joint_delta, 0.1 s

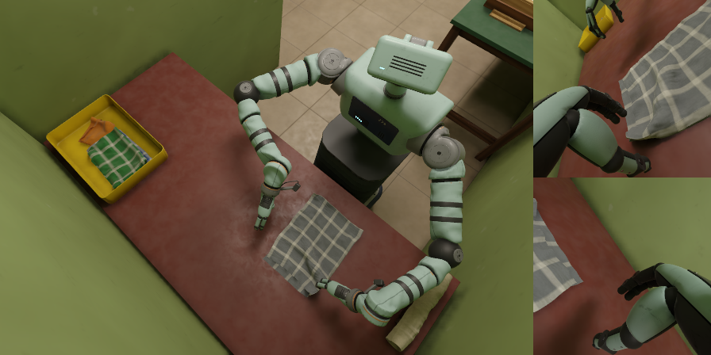R joints 86 47 -76 102 61 -68 85, 588 -37 116, 15 6 -99, 92 36 17, 57, tips 13 5 105, 17 75 106, 3 75 106. L joints 56 55 -27 73 123 -92 -28, 592 281 96, 2 -4 -100, -33 94 -5, 56, tips 12 -5 105, 18 -73 105, 3 -74 106. Torso joints 195. Base. Camera 806 182 1178, -29 -28 -91, -72 69 1

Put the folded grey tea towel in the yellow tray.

R502487497513509457548502t500499500i500502500m500499500 L465533504585447572596501t500500500i500500500m500500500 B500500500
